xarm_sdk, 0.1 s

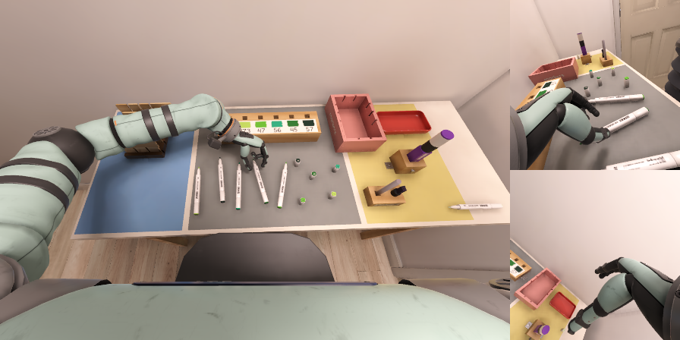R 421 -398 519, 0 0 -100, 100 0 0, 81, tips 13 -10 103, 18 89 104, 3 90 105. L 381 -6 47, -50 -14 -85, -26 96 0, 15, tips 12 -20 105, 13 -58 105, 5 -36 63. Base. Head 0 57. Camera 122 -1 552, 43 0 -90, 0 -100 0
right.set_servo_cartesian([420.6, -398.2, 519.0, -180.0, 0.1, 89.9])
right.set_gripper_position(850)
right.move_thumb(12.6, -10.3, 103.3)
right.move_index(17.8, 89.0, 104.3)
right.move_middle(3.4, 89.6, 105.3)
left.set_servo_cartesian([380.8, -5.7, 47.1, -179.7, -31.6, -164.8])
left.set_gripper_position(158)
left.move_thumb(12.4, -19.9, 104.8)
left.move_index(12.8, -58.4, 105.2)
left.move_middle(5.1, -36.4, 62.7)
base.move(0.0, 0.0, 0.0)
head.move(0.0, 57.2)

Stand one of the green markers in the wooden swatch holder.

right.set_servo_cartesian([420.7, -398.4, 518.9, -179.9, 0.1, 89.9])
left.set_servo_cartesian([381.7, -6.2, 38.6, -180.4, -31.5, -165.0])
left.set_gripper_position(162)
left.move_thumb(12.4, -19.5, 104.9)
left.move_index(12.6, -58.7, 105.2)
left.move_middle(5.8, -36.5, 62.3)
